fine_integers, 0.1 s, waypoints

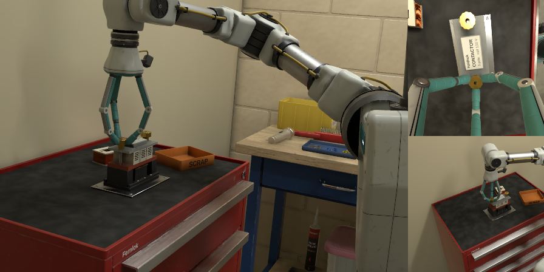R 576 -169 118, 0 0 -100, -66 75 0, 18, tips 0 -17 198, 15 7 199, -12 7 198. Base. Camera 154 866 392, 22 -95 -22, -97 -24 7
57645,-16930,11761,-11112,29360,-26,1843,0,-1697,19830,1477,736,19856,-1159,669,19756,0,0,0

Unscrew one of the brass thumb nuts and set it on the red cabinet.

57602,-17037,11686,-17696,25925,22,331,0,-361,19412,58,-554,19251,226,-129,19163,83,9,1
